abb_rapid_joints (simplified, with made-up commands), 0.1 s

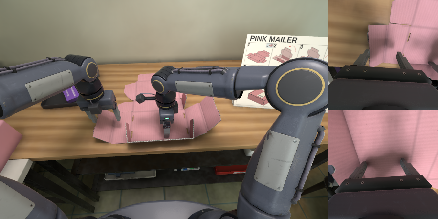R joints -13 36 25 95 -33 68 -40, 432 -30 15, 0 0 -100, 100 3 0, 100. L joints 1 17 14 98 -22 71 21, 432 195 64, 0 -5 -100, 2 -100 5, 80. Torso joints 329. Base. Camera 48 -4 540, 66 -4 -75, -5 -100 0
T_ROB_R: MoveAbsJ [-12.6,35.5,24.7,95.0,-33.2,68.4,-40.0], v10, fine, tool0;
T_ROB_R: g_MoveTo 100.4;
T_ROB_L: MoveAbsJ [0.7,16.6,13.5,98.1,-22.1,71.0,21.5], v10, fine, tool0;
T_ROB_L: g_MoveTo 79.9;
Set_torso [329.1];
Set_base [0.0,0.0,0.0];

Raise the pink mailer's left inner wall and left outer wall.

T_ROB_R: MoveAbsJ [-12.5,36.3,24.1,95.7,-34.0,66.9,-39.2], v50, fine, tool0;
T_ROB_R: g_MoveTo 100.3;
T_ROB_L: MoveAbsJ [9.2,15.9,12.2,100.2,-15.6,65.4,10.1], v400, fine, tool0;
T_ROB_L: g_MoveTo 50.2;
Set_torso [328.1];
Set_base [0.0,0.1,0.0];
